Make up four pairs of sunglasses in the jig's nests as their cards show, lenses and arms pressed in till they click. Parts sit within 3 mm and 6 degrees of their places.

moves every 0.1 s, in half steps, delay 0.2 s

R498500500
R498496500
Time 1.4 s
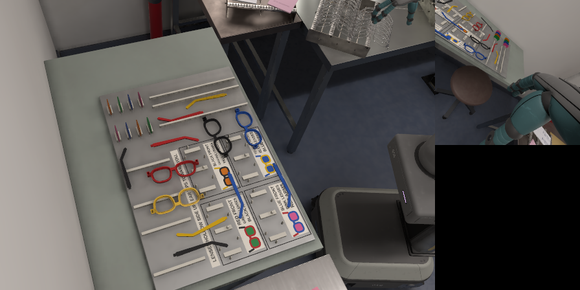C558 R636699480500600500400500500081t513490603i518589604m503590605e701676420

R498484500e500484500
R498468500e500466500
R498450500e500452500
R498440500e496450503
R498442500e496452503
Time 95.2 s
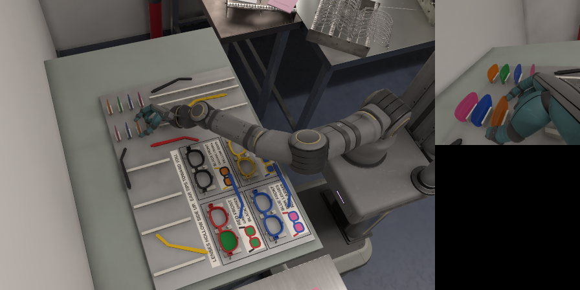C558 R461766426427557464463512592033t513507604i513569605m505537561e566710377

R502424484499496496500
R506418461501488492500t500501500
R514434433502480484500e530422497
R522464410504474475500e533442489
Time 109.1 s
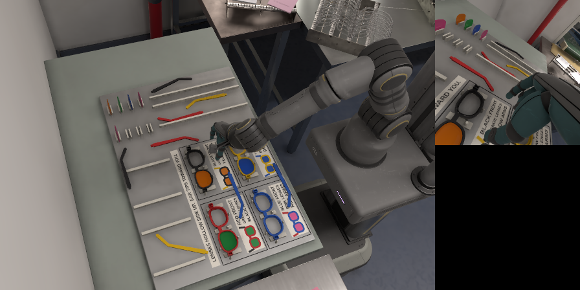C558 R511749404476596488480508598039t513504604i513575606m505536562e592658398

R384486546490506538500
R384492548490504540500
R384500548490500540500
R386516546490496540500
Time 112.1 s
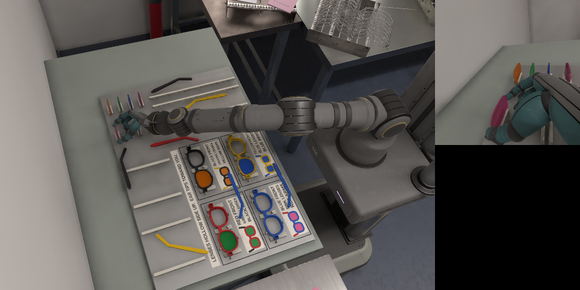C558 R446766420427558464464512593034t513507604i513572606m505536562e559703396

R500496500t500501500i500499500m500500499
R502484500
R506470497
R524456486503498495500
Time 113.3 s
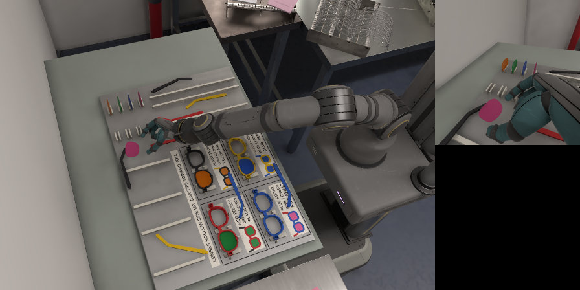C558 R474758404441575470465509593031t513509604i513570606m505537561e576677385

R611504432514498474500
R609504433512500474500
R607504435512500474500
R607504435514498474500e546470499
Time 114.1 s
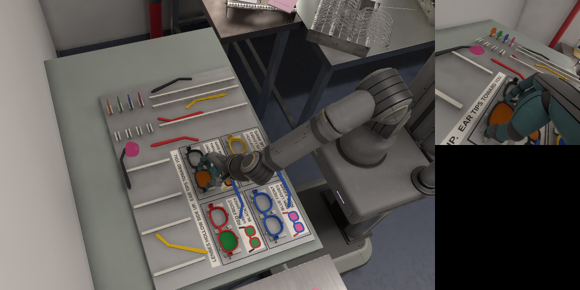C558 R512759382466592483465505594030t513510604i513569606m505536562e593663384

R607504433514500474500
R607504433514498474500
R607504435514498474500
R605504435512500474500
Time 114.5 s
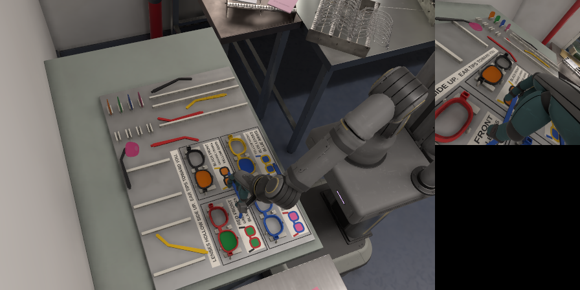C558 R534760368483598492465502594030t513510604i513569606m505536562e600661382

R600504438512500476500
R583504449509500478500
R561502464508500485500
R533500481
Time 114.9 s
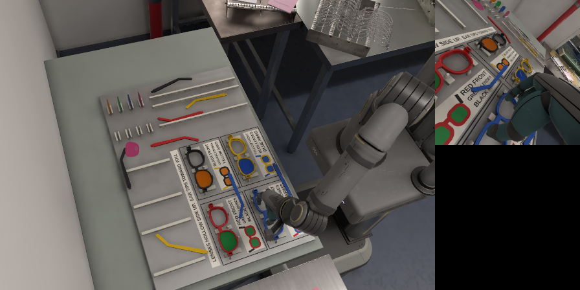C558 R553761357498600499465500594030t513510604i513569606m505536562e603661379

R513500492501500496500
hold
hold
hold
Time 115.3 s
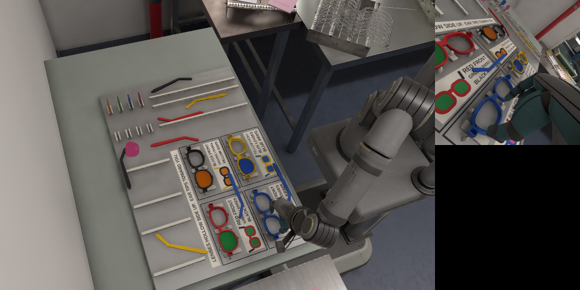C558 R557761355501600501465500594030t513510604i513569606m505536562e603662378

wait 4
Rt500499500i500501500
Rt500495501i500505501
Rt500489501i500513500
Rt500483499i500514499
R498500502t500489499i500513498
Rt500493499
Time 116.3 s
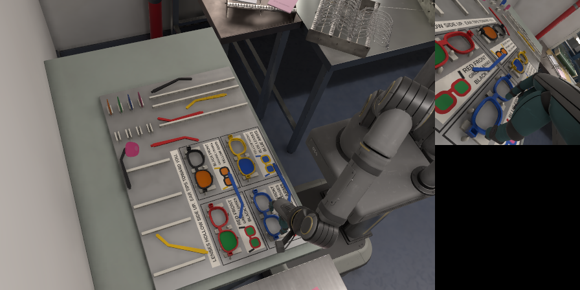C558 R557761355502600501465500594039t513505605i513575606m505536562e603662378

Rt500495499i500504499
R498498502t500496499
hold
hold
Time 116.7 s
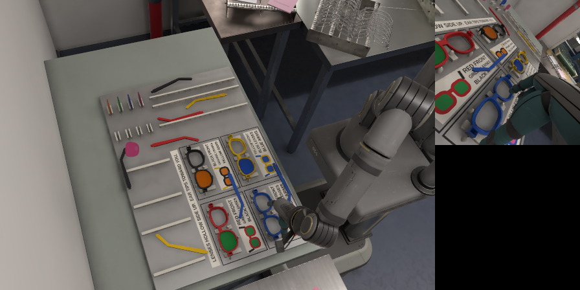C558 R557761355502600501465500594060t512490603i513589604m505536562e603662378

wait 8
R470498517495502505500t500505501i500495501
R439496536490504512500t500510501i500489501
R411494554485508519500t500509501i500493501
R400490562483508521500i500494500e490490524
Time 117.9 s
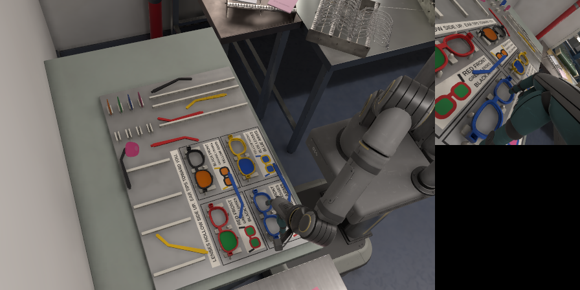C558 R555761356500600499466501594056t513493604i513585605m505536562e603662378

R397486566483508523500t500504500i500496500e490492524
R397482568483508523500t500502500i500498500e487494522
R398482572484508525500t500505500i500495500
R400482576486508524500t500501500i500499500
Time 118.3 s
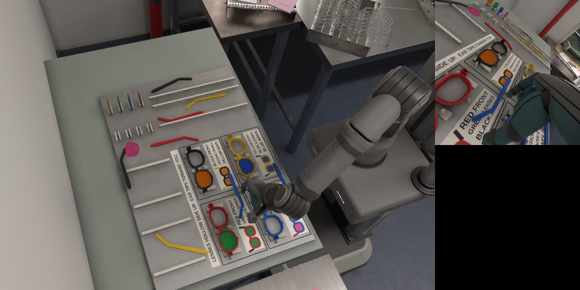C558 R534759368485598488470507595043t513501605i513576605m505536562e600660384

R403486580486506524500t500503500i500496500
R405488581488506524500t500501500i500501500
R408490583488504524500
R408490587488504524500t500499500
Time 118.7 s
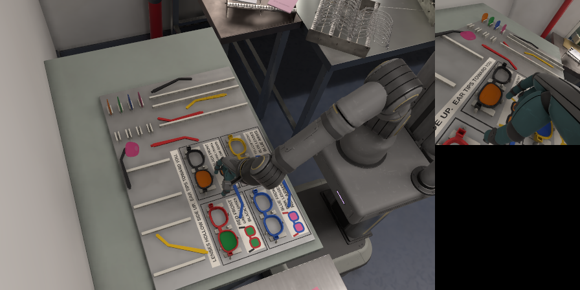C558 R518756380472594481473511596039t513504605i513573605m505536562e597660387

R411492591490504526500t500499500
R413494592490504526500e464520504
R417494592492502526500e462524500
R418496596492502526500e456528503
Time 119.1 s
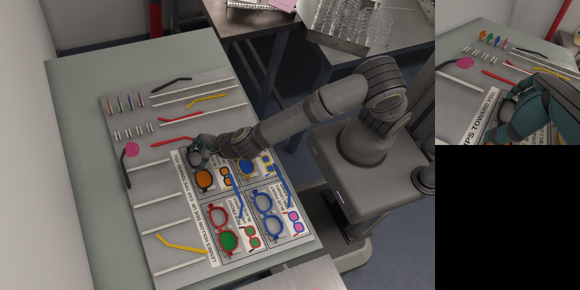C558 R499754398456586475474514595040t513504605i513575605m505536562e589662390

R420496599492502526500e452534505
R424500601492502526500
R427504602494500525500
R431508604496498525500
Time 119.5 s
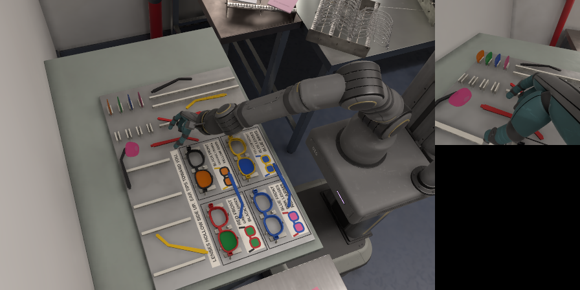C558 R485754414444578471473515595040t513504605i513575605m505536562e583666391

R434512607496498525500
R438514609496498525500
R442514610498496525500e440576531
R451514605497496523500e448572542
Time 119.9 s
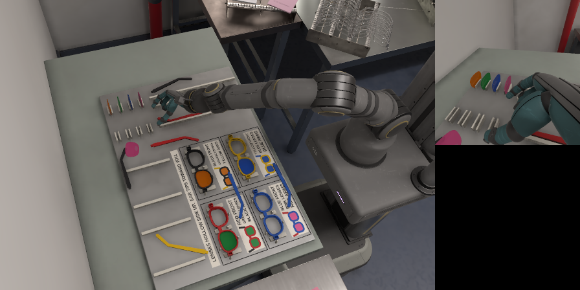C558 R471755435432566468469514594040t513504605i513575605m505536562e570680394

R465510588499496518500
R478508566500496512500
R490504538501496508500
hold
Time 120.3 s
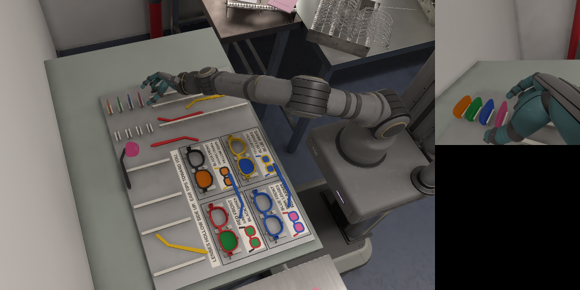C558 R464757452426558465465511593040t513504605i513575605m505536562e562690401

hold
hold
hold
hold
hold
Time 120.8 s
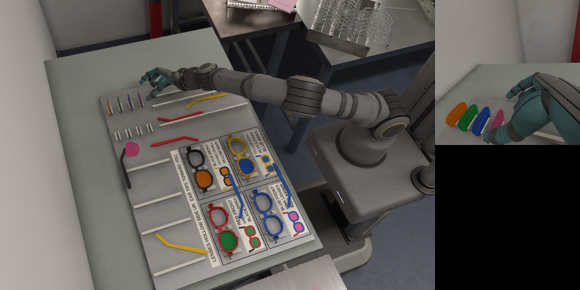C558 R464757454425557465464510593040t513504605i513575605m505536562e561692402

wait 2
R493518495500500498500
R487536492497500496500
R482544491497500496500
R485536492
R489524496
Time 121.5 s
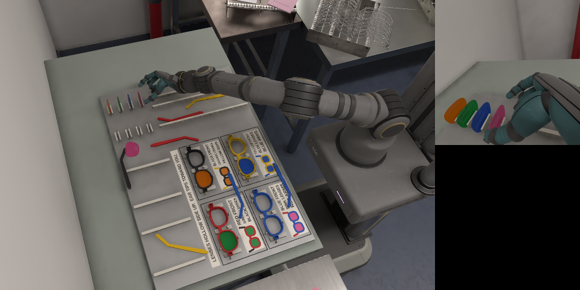C558 R462761453426557464464511593040t513504605i513575605m505536562e561694403

R493516497
R496508499
hold
hold
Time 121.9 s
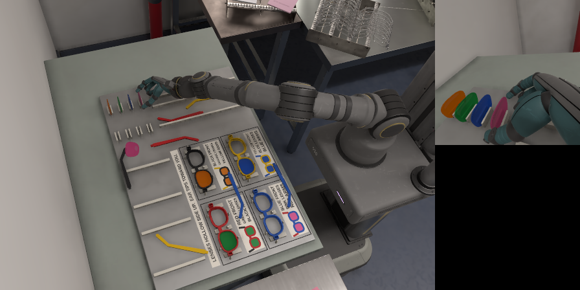C558 R460766452427558464464511593040t513504605i513575605m505536562e559699404

hold
Rt500504500i500495500
hold
Ri500495500
Rt500503500
Rt500503500
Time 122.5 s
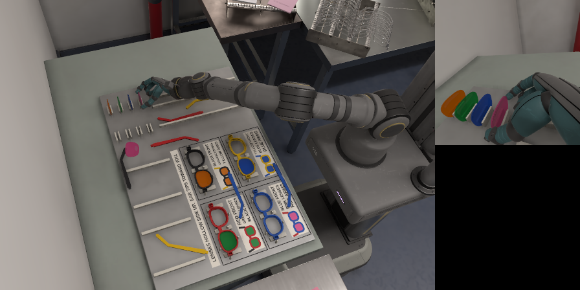C558 R460766452427558464464511593035t513506605i513571605m505536562e559699404

Rt500499500i500498500
R500492500t500499500m500500499
R502480498
R510462488501500496500t500501500
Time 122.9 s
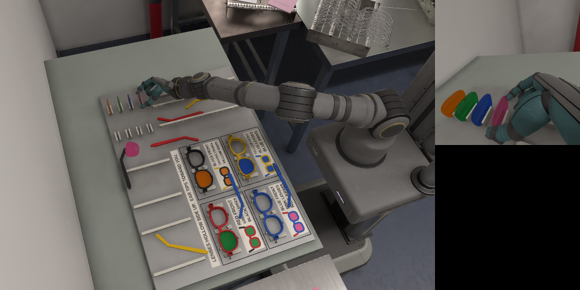C558 R460766452427558464464511593033t513507605i513569605m505537562e559699404

R528450471503500491500
R549446450506498487500
R568454429509498482500i500498500
R580466417511498478500
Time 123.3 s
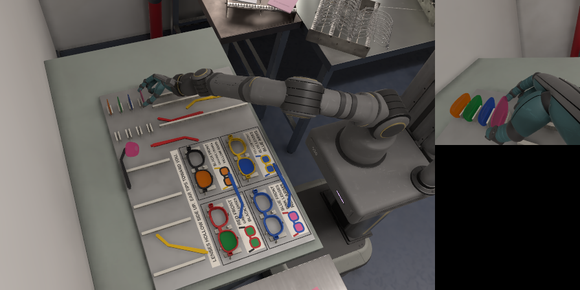C558 R463759449428560465464512593033t512507605i513568605m505537561e561692402

R586472412512498476500
R588476412512498476500
R587478410512498476500
R589482407512498476500
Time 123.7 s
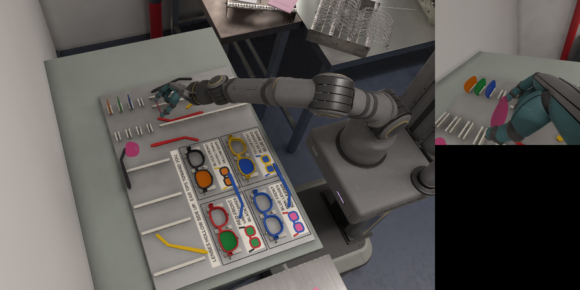C558 R478753434437571469465510593033t512507605i513568605m505537561e572677392

R589486407512498476500e581436502
R589492409512498476500
R589498407512498476500
R589500407512500476500
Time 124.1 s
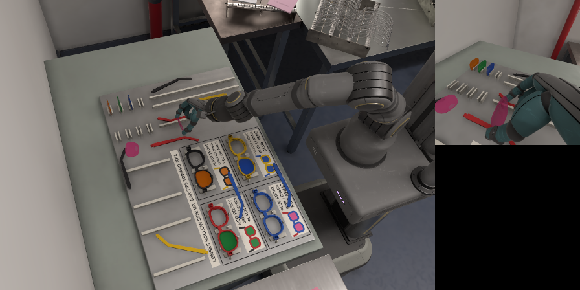C558 R494750418448581474465507593033t512507605i513568605m505537561e587664389

R589502407512500476500
R589504409512500474500
R587508410510498474500
R587510410510498476500
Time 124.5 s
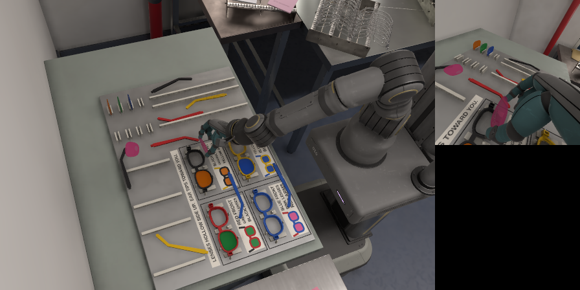C558 R510750401460590481466505594033t512507605i513568605m505537561e599657391

R587514410512498476500
R587518410512500476500e518504473
R585524410512500476500
R585528410512498476500
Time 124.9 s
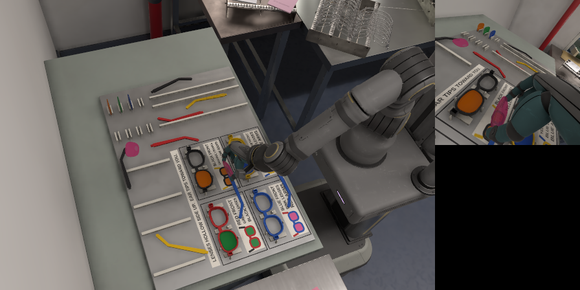C558 R529753383476596488466503594033t512507605i513568605m505537561e605656390

R586530412510498476500
R584528412510498476500
R580526415510500476500
R572522426509500478500
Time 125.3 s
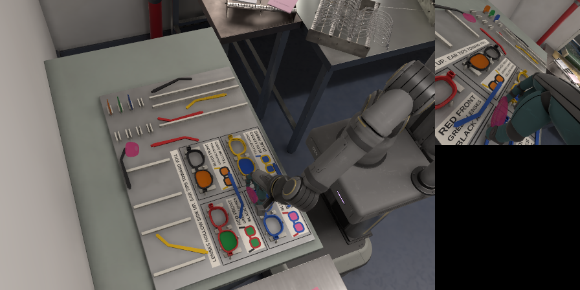C558 R543757369488599494465501594033t512507605i513568605m505537561e606658384

R556516443507500483500
R537508464
hold
R503500495500500498500
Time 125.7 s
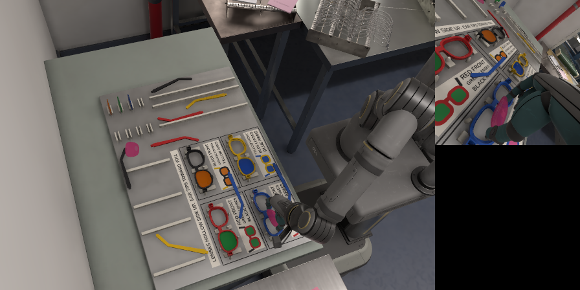C558 R557761355501600501465499594033t512507605i513568605m505537561e606662376

hold
hold
hold
hold
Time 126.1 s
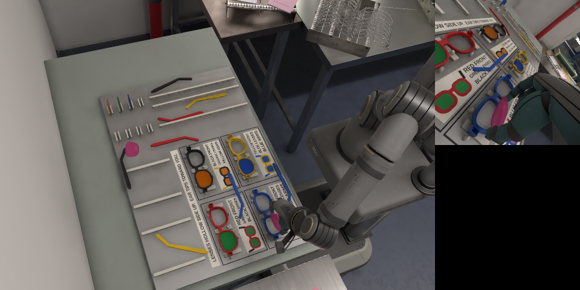C558 R557762354502600501465500594033t513507605i513568605m505537561e606662376

hold
R498498502
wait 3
R494506503500500498500
R492512503499500496500
R492516503
R496516503
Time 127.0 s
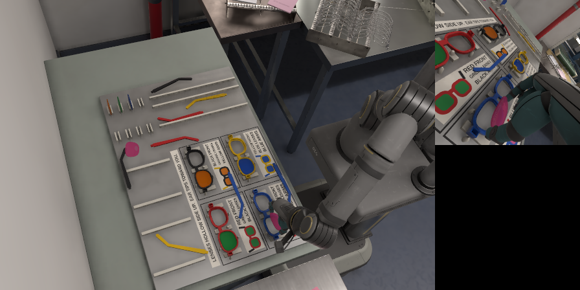C558 R557762355502600501465500594033t513507605i513568605m505537561e605663376

R500512502
R503508504
R502504502
R500502502
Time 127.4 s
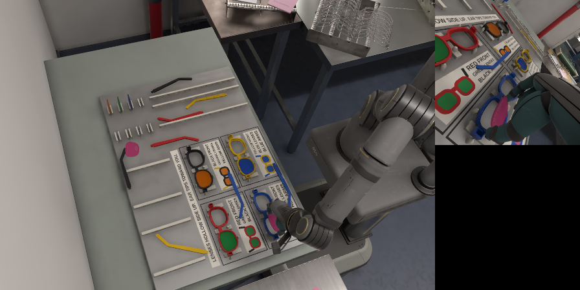C558 R557765355503600501465501594033t513507605i513568605m505537561e604664374

hold
hold
Ri500499500
Rt500501500i500499500
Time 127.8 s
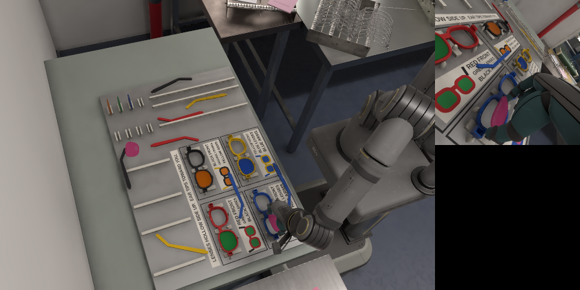C558 R557765355503600501465501594033t512507605i513568605m505537561e604664374

Rt500499500i500501500
Rt500498500i500502500
Rt500497500i500503500
Rt500497500i500504500
Rt500499500i500504500m500500501
Ri500503500
